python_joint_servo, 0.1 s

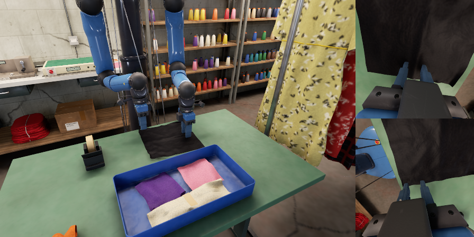R joints -19 -1 108 0 -108 -67, 407 -104 54, 0 0 -100, 100 -7 0, 30. L joints -17 14 83 0 -97 -76, 503 85 13, 0 0 -100, -100 5 0, 34. Torso joints 716. Base. Camera 1225 -290 548, -79 36 -49, 42 91 -1
right.servo_j([-0.330, -0.015, 1.892, -0.002, -1.878, -1.170])
right.gripper.move(0.030)
left.servo_j([-0.300, 0.242, 1.444, -0.003, -1.684, -1.322])
left.gripper.move(0.034)
torso.move(0.716)
base.move(0.000, 0.000, 0.000)

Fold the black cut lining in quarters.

right.servo_j([-0.325, 0.014, 1.858, -0.002, -1.873, -1.175])
left.servo_j([-0.300, 0.243, 1.437, -0.003, -1.680, -1.323])
